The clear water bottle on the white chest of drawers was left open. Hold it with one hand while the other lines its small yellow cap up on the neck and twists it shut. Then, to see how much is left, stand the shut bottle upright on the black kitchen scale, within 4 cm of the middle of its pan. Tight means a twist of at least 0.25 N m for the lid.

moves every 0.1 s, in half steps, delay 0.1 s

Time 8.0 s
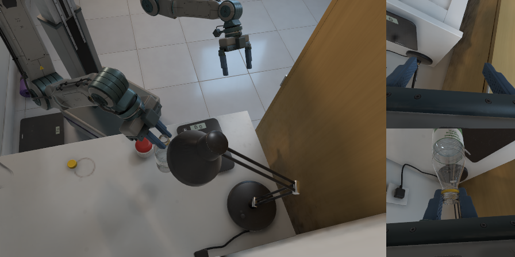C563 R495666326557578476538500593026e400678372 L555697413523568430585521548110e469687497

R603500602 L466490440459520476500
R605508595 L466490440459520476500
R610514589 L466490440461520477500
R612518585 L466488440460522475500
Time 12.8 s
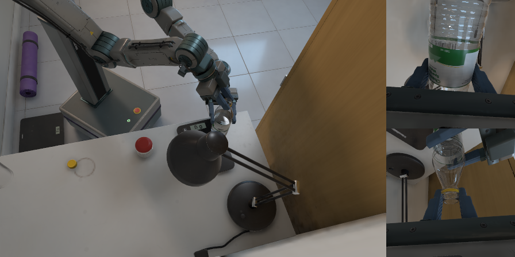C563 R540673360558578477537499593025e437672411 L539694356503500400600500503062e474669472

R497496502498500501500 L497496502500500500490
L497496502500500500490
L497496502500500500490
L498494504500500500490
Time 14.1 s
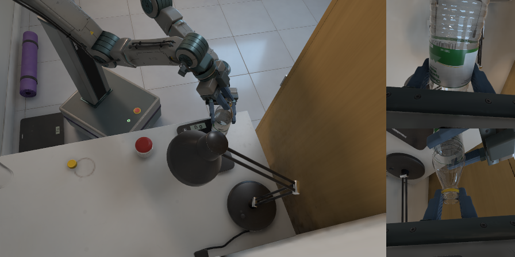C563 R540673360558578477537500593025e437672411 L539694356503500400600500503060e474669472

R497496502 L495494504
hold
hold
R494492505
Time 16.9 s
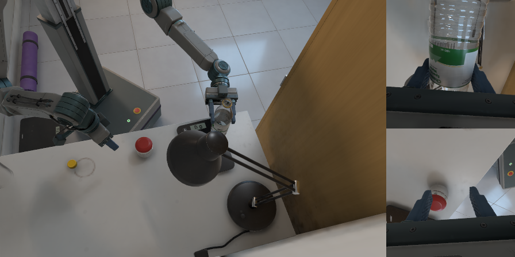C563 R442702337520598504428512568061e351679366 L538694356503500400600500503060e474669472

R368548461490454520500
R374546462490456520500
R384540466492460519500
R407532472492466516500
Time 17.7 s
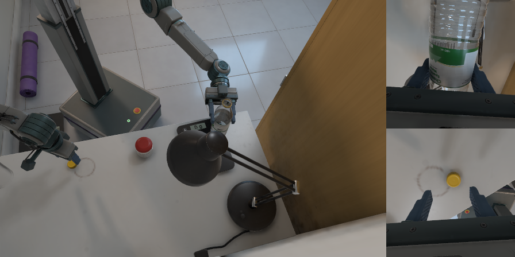C563 R408716327501600501405500532061e323659359 L538694356503500400600500503060e474669472

hold
hold
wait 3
R501496504
hold
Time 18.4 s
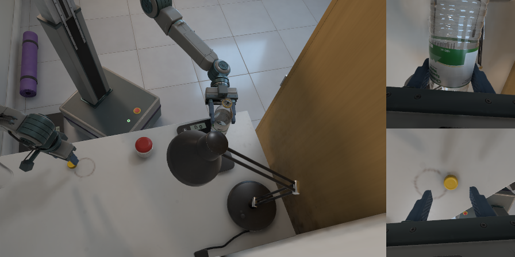C563 R407716327500600500405500531061e322658358 L538694356503500400600500503060e474669472

hold
hold
hold
R498506504
R498520504
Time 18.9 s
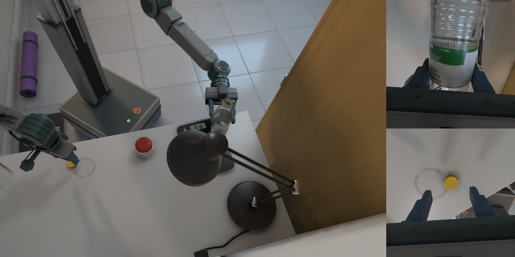C563 R408716327500600500405500531061e323659359 L538694356503500400600500503060e474669472

R497538505
R497554505
R498558504
R498554504
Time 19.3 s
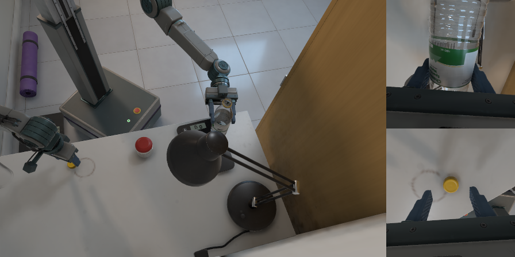C563 R407721327500600500405500531061e323663362 L538694356503500400600500503060e474669472

R498538504
R498524504
hold
hold
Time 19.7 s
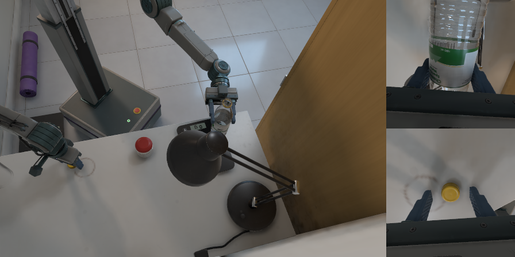C563 R407729327500600501405500531061e325668366 L538694356503500400600500503060e474669472

R498498501
R498496501500500500460
R498496501500500500460
R500496503500500500460
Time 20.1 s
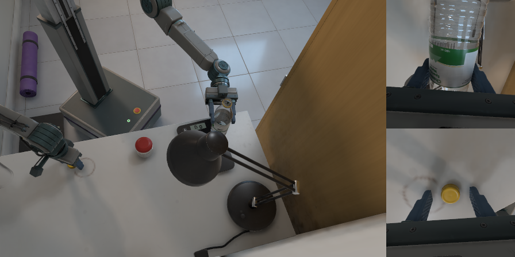C563 R407730327500600500405500531061e326668366 L538694356503500400600500503060e474669472

hold
hold
R500496503500500500460
R498496501500500500490
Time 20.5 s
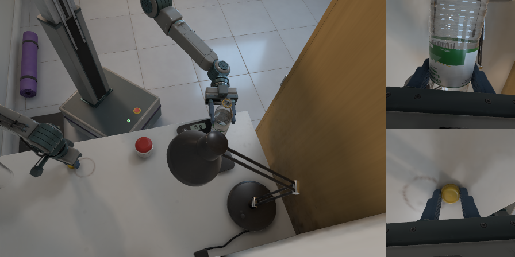C563 R407730327500600501405500531031e326669366 L538694356503500400600500503060e474669472

R497496502500500500490
R497496502497500500490
hold
hold
R500496503500500500500
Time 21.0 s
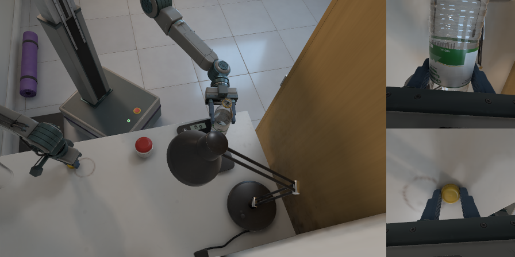C563 R407730327500600500405500531030e325668366 L538694356503500400600500503060e474669472

hold
hold
hold
hold
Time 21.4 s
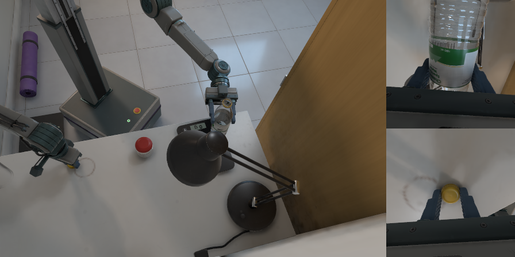C563 R407730327500600500405500531030e326669366 L538694356503500400600500503060e474669472

hold
R500488503
R504478505499498498500
R518460506496494498500
R536444510493488495500
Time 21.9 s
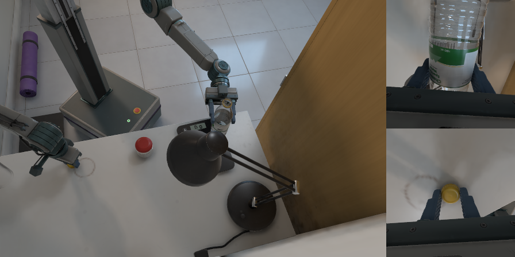C563 R408728327500600500405500531030e325668366 L538694356503500400600500503060e474669472

R565432515488480491500
R589424519486472488500
R608422524482468486500
R618420524480464485500
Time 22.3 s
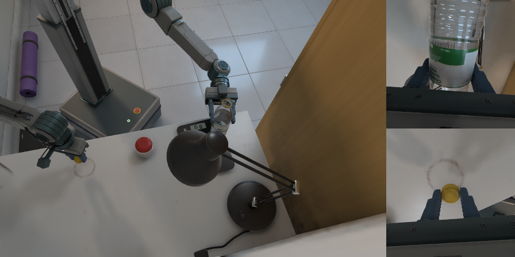C563 R418718329505600494402506520030e330670365 L538694356503500400600500503060e474669472

R624420525479464483500
R625420526479462483500
R625420526479462483500
R626420528478462482500
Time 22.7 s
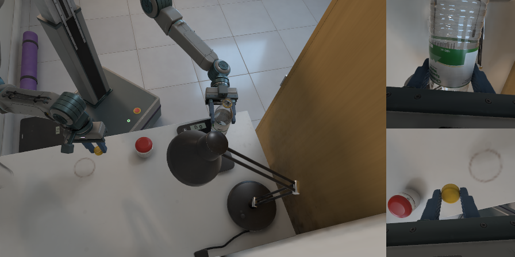C563 R438706332516598485401516498030e346680370 L538694356503500400600500503060e474669472

R626420528476466483500
R629420528475468481500
R631418527475470481500
R633418527474472480500
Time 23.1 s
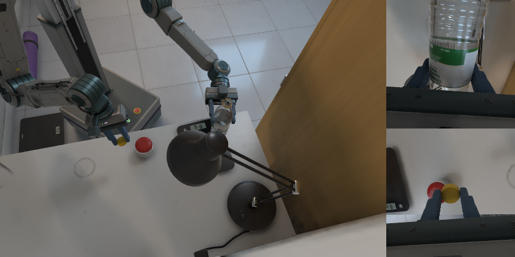C563 R459694336529593477406523477030e368687377 L538694356503500400600500503060e474669472

R633418527473476478500
R633420527473476478500
R632420529471478477500
R632420529471478479500
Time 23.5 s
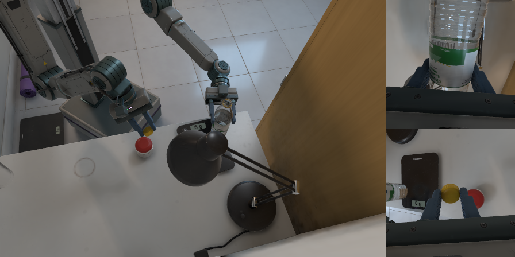C563 R481682339542585470413529460030e390690387 L538694356503500400600500503060e474669472

R629422528475478481500
R624428532479480486500
R613440534488482497500
R599454539499486508500
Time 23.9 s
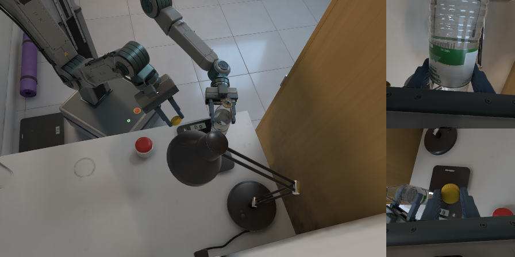C563 R502670343554577464421530446030e410687397 L538694356503500400600500503060e474669472

R585470540510490523500
R575480543519494534500
R569486545524496540500
R565488548526498543500
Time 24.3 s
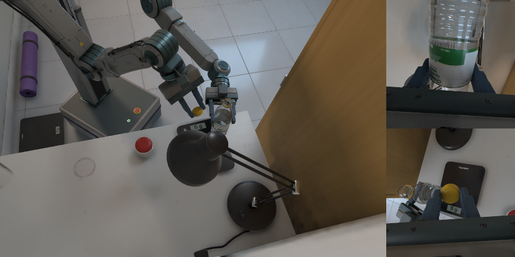C563 R516666349545584472421523443030e428677401 L538694356503500400600500503060e474669472

R563488547526498543500
R563486547525498544500
R561486546525496544500
R559484546525498541500
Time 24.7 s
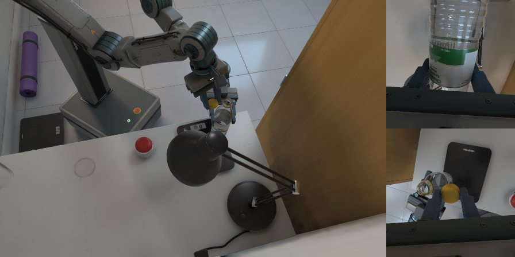C563 R527665356523596486418512445030e444662400 L539694356503500400600500503060e474669472

R549486540521498537500
R540486535518498529500
R526490523513498520500
R514490514
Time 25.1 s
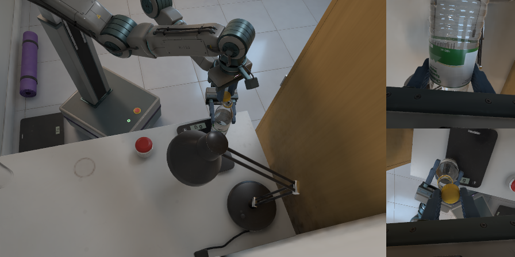C563 R536663362503600498417501444030e455643397 L539694356503500400600500503060e474669472

R503494508504500505500
hold
hold
hold
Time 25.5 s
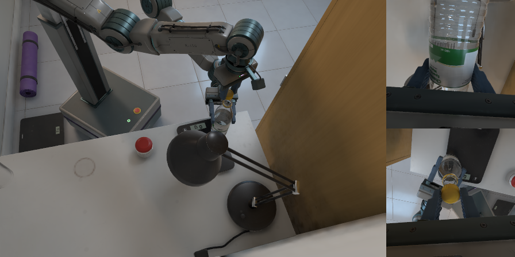C563 R537663363500600500417500444030e458637396 L538694356503500400600500503060e474670472

hold
hold
R497496502
hold
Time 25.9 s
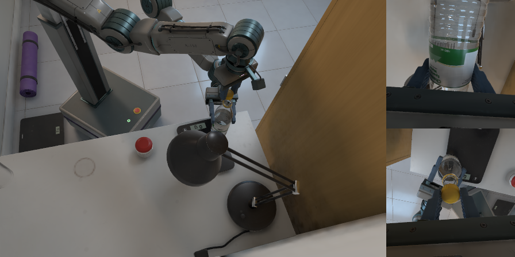C563 R537663363500600500417500444030e458637396 L539694356503500400600500503060e474669472

R494496502
hold
hold
R497496502
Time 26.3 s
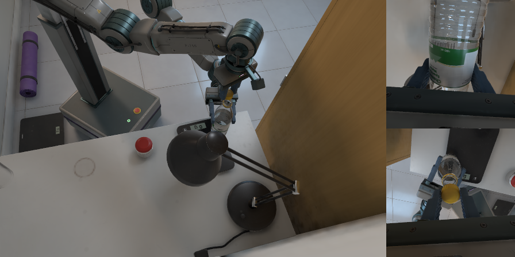C563 R537663363500600500417500444030e458637396 L539694356503500400600500503060e474669472

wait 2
R500500500
R502506499
R503514495
R505518493
R503518495499504498500
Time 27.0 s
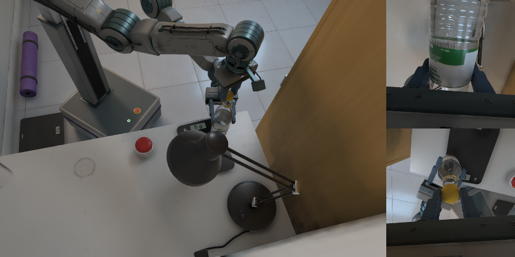C563 R537664362500600500417500444030e458637396 L539694356503500400600500503060e474669472

R502516499499510498500
R498514501499524498500
R497512502500534500500
R497510502500544500500
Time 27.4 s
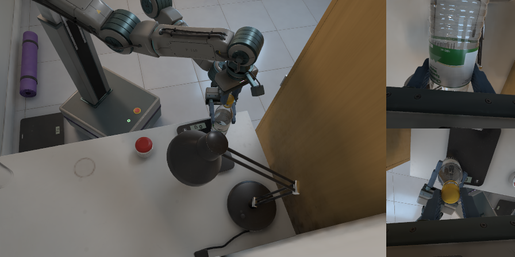C563 R538667361500600500414500449030e457637396 L539694356503500400600500503060e474669472

R497510502500546500500
R497508502500542500500
R497506502500540500500
R497502502500566500500
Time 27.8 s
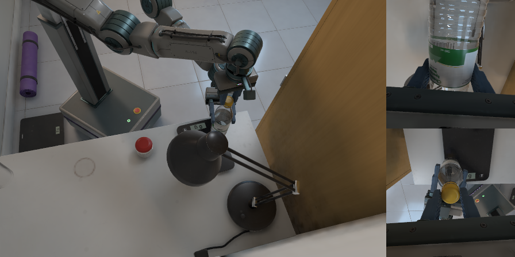C563 R538670361500600500404500471031e457638396 L538694356503500400600500503059e474669472

R497500502500600500500
R497500502500626500500
R497500502500640500500
R497500502498644501500
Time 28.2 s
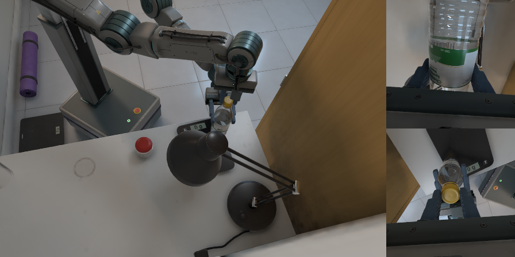C563 R538670361500600501401500516030e457638395 L538695356503500400600500503059e474669472

R497500502498646501500
R497500502498646501500
R497500502499648498500
R497500502499648498500
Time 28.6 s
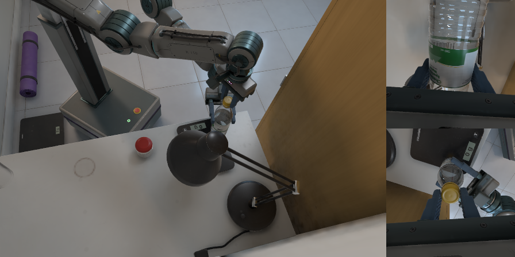C563 R539670361500600501443499582030e457637395 L538694356503500400600500503059e474669472

R495500504499648498500
R497500502500646500500
R497500502500646500500
R497500502500646500500
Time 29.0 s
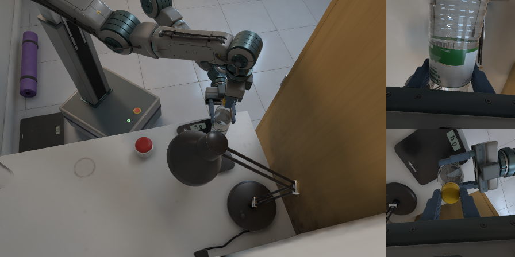C563 R538670361500600500521500598030e457638396 L538694356503500400600499503059e474669472

R497500502498646501500
R495500504498646501500
R495500504498648501500
R495498504499648498500
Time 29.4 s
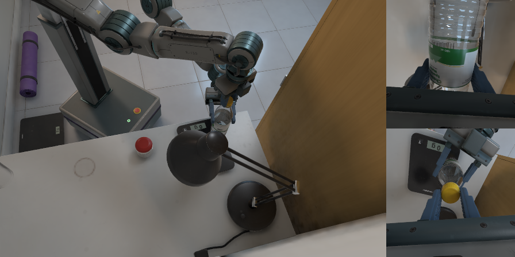C563 R539670361500600501585500553030e457637395 L538694356503500400600500503059e474669472

R495498504500648500500
R497498502500646500500
R497498502500646500500
R497498502500646500500
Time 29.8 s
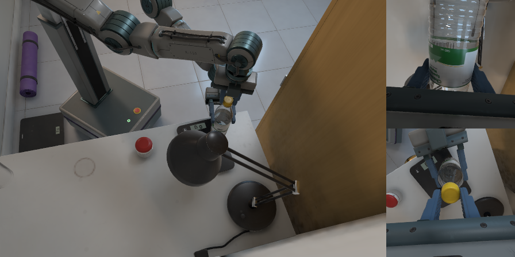C563 R538670361500600500597500474030e457638396 L538694356503500400600500503059e474669472

R498498504500646500500
R498498504500646500500
R498498504500640500500
R497496502500604500500
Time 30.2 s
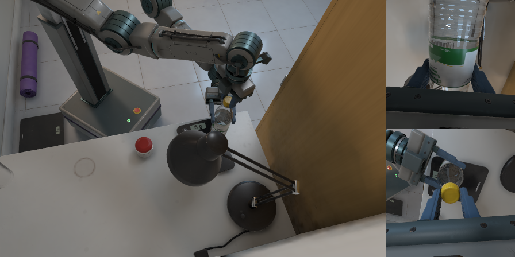C563 R538670361500600500549500413030e457638396 L538694356503500400600501503059e474669472

hold
hold
hold
hold
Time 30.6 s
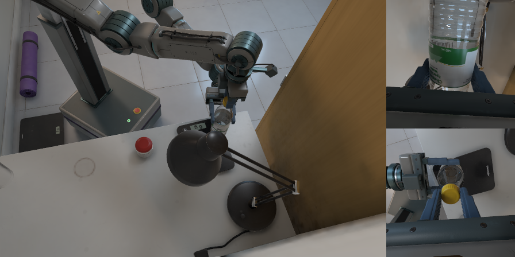C563 R538670361500600500508500400031e457638396 L538694356502501400600500502059e474669472

hold
L498494504497496500540
L498494504497496500540
L498494504497496500540
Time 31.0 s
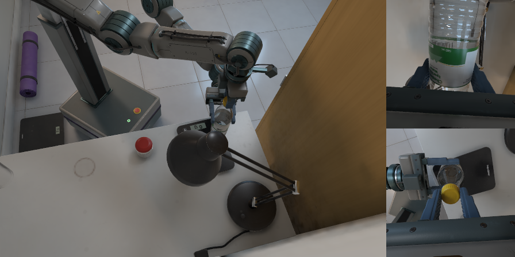C563 R538670361500600501507500400030e457638396 L538694356502501400600500502059e474669472

L498494504499496498540
L498496504500496500540
R498494504 L495498504500498500521
hold
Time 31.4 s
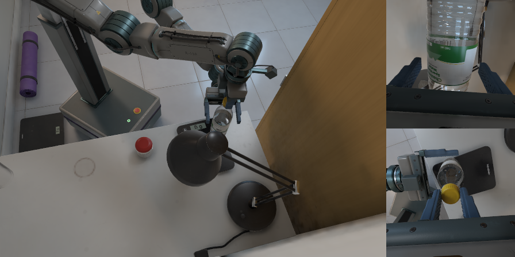C563 R538671361500600500505500400030e457638396 L539694356503500400600500503102e474669472

hold
L497496510
L496496524
R496494501 L495496549
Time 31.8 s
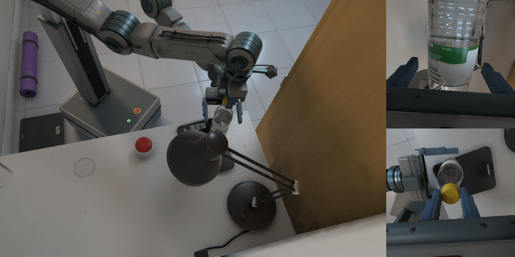C563 R539671361500600500505500400030e457638396 L538694356503500400600500503105e474670472

R496494501500496500500 L494494576
R493492498500490500500 L493494592
R489490493500480500500 L493494595
R487488487499470498500 L492496577
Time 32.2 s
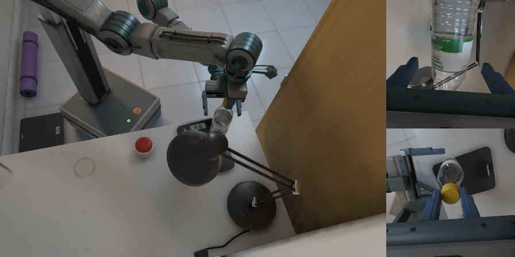C563 R538671361500600501507501400030e457638395 L538694365504500400600500504105e468677479

R484488482499462498500 L494496553
R483490478500456500500 L495498529
R480488475500454500500 L497496512
R478488472500452500500
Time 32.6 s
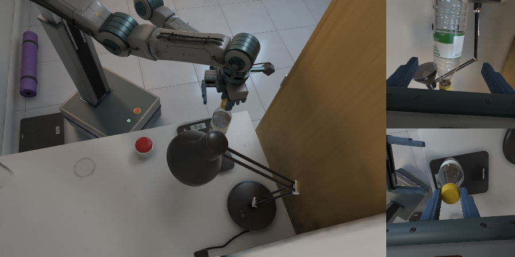C563 R536669358500600500526500403030e456639394 L538694375504500400600500504105e464683486

R477490470500450500500
R475494469500450500500
R474496467500450500500
R474498464500450500500
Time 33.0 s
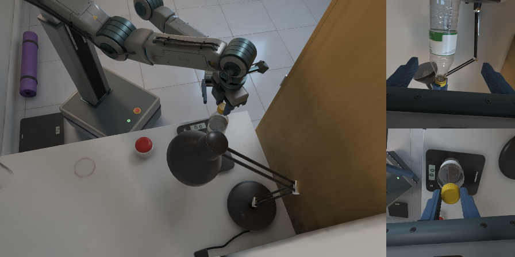C563 R533669353500600500551500414030e454640391 L538694376503500400600500503105e464684486

R476502463500450500500
R478504466500454500500
R482508471500458500500
R486510478500468500500
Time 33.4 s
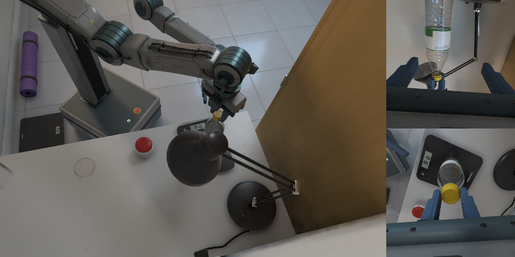C563 R530669347500600501573500431030e452641387 L538694376503500400600500503105e464684486

R490514487500476500500
R495516494
R496516498
R497512500
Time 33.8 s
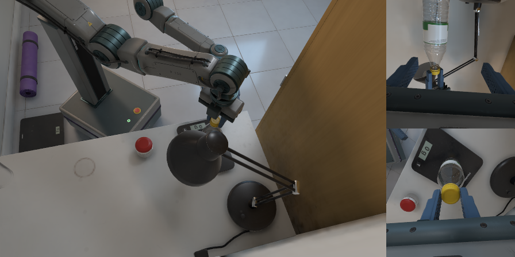C563 R528672344500600501582501443030e451641385 L538694376503500400600500503105e464684486

R497506502
R497502502
hold
hold
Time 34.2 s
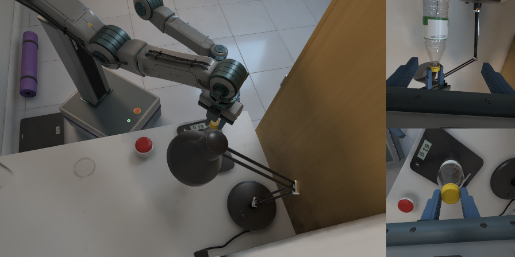C563 R528675344500600501583501444030e451642385 L538694376503500400600500503105e464684486

hold
hold
L500498503
hold
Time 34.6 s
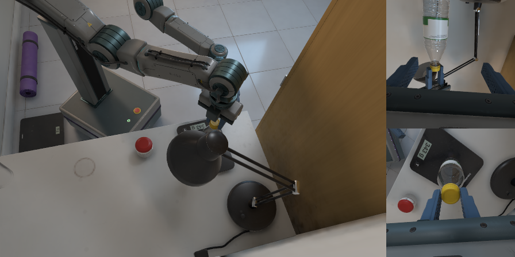C563 R528675344500600501583500444030e451642385 L538694376503500400600500503105e464683486

hold
R497500502500498500539 L500496503
hold
hold
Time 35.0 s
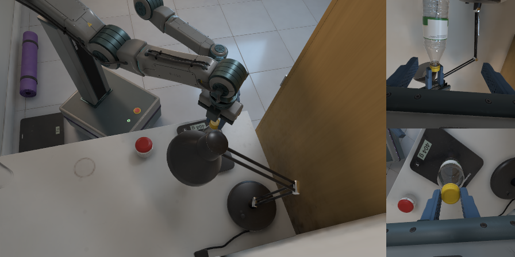C563 R528675344500600501583500444030e451642385 L538694376503500400600500503105e464683486

hold
hold
R498496501
hold
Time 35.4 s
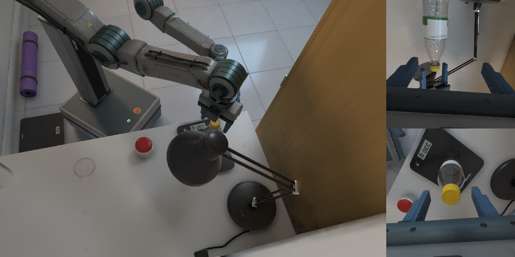C563 R528675344500600501583501445069e451642385 L538694376503500400600500503105e464683486

hold
R497492502
R497484502
R498466501
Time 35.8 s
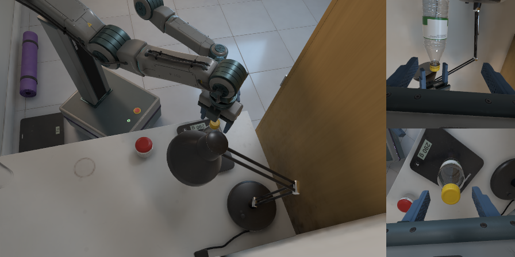C563 R528675344500600501583501445069e451642385 L538694376503500400600500503105e464683486

R501442502
R504422502
R504408502
R504414502
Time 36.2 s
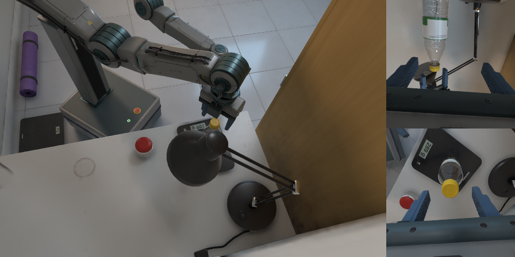C563 R529668343500600501583500445069e452639385 L538694376503500400600500503105e464683486

R506428501
R504450502
hold
hold
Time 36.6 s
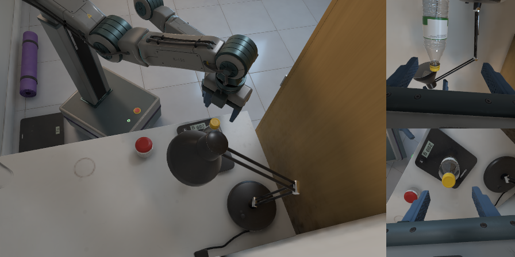C563 R530656343500600501583500445069e454632383 L538694376503500400600500503105e464683486

hold
R497496502
hold
hold
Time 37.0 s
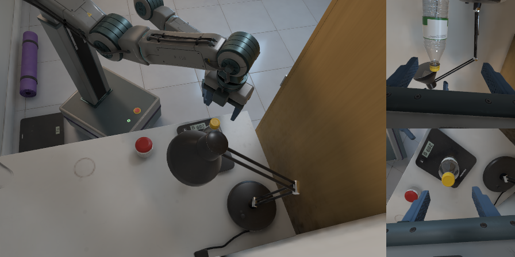C563 R530655343500600501583501445069e455631383 L538694376503500400600500503105e464683486

hold
hold
hold
hold
